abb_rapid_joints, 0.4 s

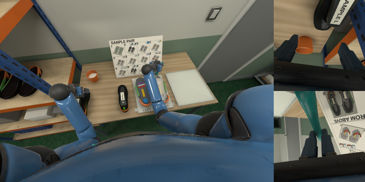R joints -8 16 100 -52 -77 45, 639 -310 121, 56 -69 -45, 73 67 -12, 15. L joints 13 5 139 0 -112 -14, 473 309 144, 51 12 -85, -3 99 13, 94. Torso joints 643. Base. Head -10 60. Camera 96 -12 702, 49 -9 -87, -18 -98 0
T_ROB_R: MoveAbsJ [-7.9,15.9,99.5,-51.6,-77.2,44.6], vmax, fine, tool0;
T_ROB_R: g_MoveTo 14.7;
T_ROB_L: MoveAbsJ [13.3,5.2,138.8,-0.1,-112.3,-13.8], vmax, fine, tool0;
T_ROB_L: g_MoveTo 94.0;
Set_torso [643.2];
Set_base [0.0,0.0,0.0];
Set_head [-10.2,60.1];

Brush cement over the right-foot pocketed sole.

T_ROB_R: MoveAbsJ [-5.2,18.3,95.7,-53.4,-76.3,46.6], vmax, fine, tool0;
T_ROB_R: g_MoveTo 0.3;
T_ROB_L: MoveAbsJ [13.3,5.1,138.9,-0.1,-112.3,-13.8], vmax, fine, tool0;
Set_head [-10.3,60.0];
